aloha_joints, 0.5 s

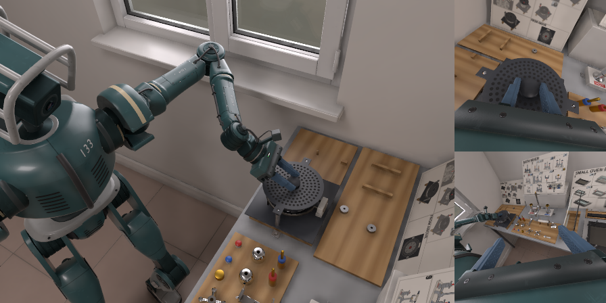R joints 120 88 -61 123 -50 74 9, 316 -243 458, 56 68 -47, 73 -67 -10, 110. L joints 72 97 -84 132 31 -60 -100, 436 456 136, 73 34 -60, 42 -91 0, 39. Torso joints 374. Base. Camera 816 -110 994, -51 45 -74, 70 71 -6
[1.263, 1.694, -1.470, 2.297, 0.534, -1.049, -1.746, 0.35, 2.096, 1.537, -1.058, 2.143, -0.871, 1.286, 0.156, 1.00, 0.374, 0.000, 0.000, 0.000]

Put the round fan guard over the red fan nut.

[1.240, 1.683, -1.491, 2.291, 0.486, -1.037, -1.708, 0.00, 2.096, 1.539, -1.058, 2.143, -0.870, 1.286, 0.155, 1.00, 0.374, 0.000, 0.000, 0.000]
